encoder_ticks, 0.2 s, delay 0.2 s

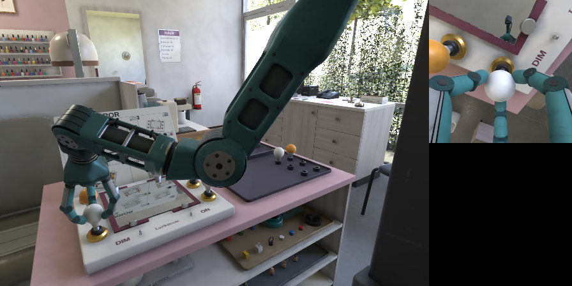R joints -56 24 85 -36 -84 -124, 408 358 97, 6 3 -100, -100 6 -6, 38, tips 0 -28 151, 23 13 151, -23 13 151. Torso joints 790. Base. Camera -177 359 427, 82 -48 -30, -51 -86 -2
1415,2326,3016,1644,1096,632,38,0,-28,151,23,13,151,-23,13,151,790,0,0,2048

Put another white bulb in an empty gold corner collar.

1414,2325,3016,1640,1095,639,41,0,-31,151,25,15,151,-25,15,152,790,0,0,2048
